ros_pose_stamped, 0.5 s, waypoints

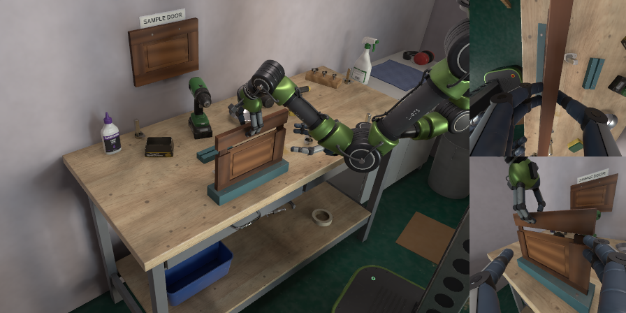R 483 233 1104, 90 43 -1, 43 -90 0, 109, tips 0 -64 146, 12 63 147, -12 63 147. L 610 340 1138, 3 -5 -100, 97 -26 4, 11, tips 0 15 145, 12 -13 145, -12 -13 146. Base. Camera -10 1286 1859, 46 -66 -59, -80 -60 4
right_pose: {position: {x: 0.4832, y: 0.2332, z: 1.1040}, orientation: {x: -0.692, y: -0.158, z: -0.688, w: 0.155}}
right_gripper: {position: 0.1092}
right_thumb: {thumb_x: 0.0000, thumb_y: -0.0637, thumb_z: 0.1456}
right_index: {index_x: 0.0115, index_y: 0.0625, index_z: 0.1467}
right_middle: {middle_x: -0.0115, middle_y: 0.0626, middle_z: 0.1467}
left_pose: {position: {x: 0.6103, y: 0.3398, z: 1.1382}, orientation: {x: 0.792, y: 0.609, z: -0.004, w: 0.031}}
left_gripper: {position: 0.0113}
left_thumb: {thumb_x: 0.0000, thumb_y: 0.0152, thumb_z: 0.1449}
left_index: {index_x: 0.0115, index_y: -0.0132, index_z: 0.1453}
left_middle: {middle_x: -0.0115, middle_y: -0.0133, middle_z: 0.1456}
base: {forward: 0.0000, left: 0.0000, turn_left: 0.000}

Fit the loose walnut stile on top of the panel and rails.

right_pose: {position: {x: 0.4833, y: 0.2332, z: 1.1039}, orientation: {x: -0.692, y: -0.158, z: -0.688, w: 0.155}}
right_gripper: {position: 0.1091}
right_thumb: {thumb_x: 0.0000, thumb_y: -0.0642, thumb_z: 0.1457}
right_index: {index_x: 0.0115, index_y: 0.0628, index_z: 0.1467}
right_middle: {middle_x: -0.0115, middle_y: 0.0629, middle_z: 0.1467}
left_pose: {position: {x: 0.6106, y: 0.3395, z: 1.1323}, orientation: {x: 0.792, y: 0.609, z: -0.004, w: 0.031}}
left_gripper: {position: 0.0000}
left_thumb: {thumb_x: 0.0000, thumb_y: -0.0147, thumb_z: 0.1281}
left_index: {index_x: 0.0115, index_y: 0.0115, index_z: 0.1327}
left_middle: {middle_x: -0.0115, middle_y: 0.0130, middle_z: 0.1318}
